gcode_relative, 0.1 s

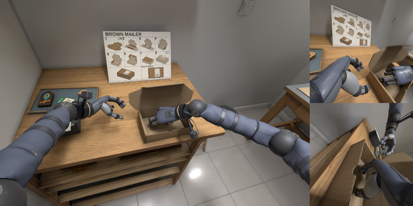R 648 -4 849, 42 -1 -91, 14 99 6, 52, tips 13 13 124, 23 79 125, 6 80 125, -10 40 66, -21 39 60. L 689 176 934, -20 -80 -57, -97 24 0, 52, tips 15 -13 124, 24 -80 125, 7 -80 125, -9 -40 66, -22 -39 60. Base. Camera 236 213 1437, 66 -28 -70, -28 -95 11

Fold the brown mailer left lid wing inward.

T1 G91 G1 X0.0 Y0.0 Z0.0 A0.0 B0.0 C0.0 S52.0
T1 M100 (thumb) 1.2 -0.2 -0.2
T2 G91 G1 X0.6 Y0.1 Z-0.5 A0.0 B0.0 C0.0 S51.8
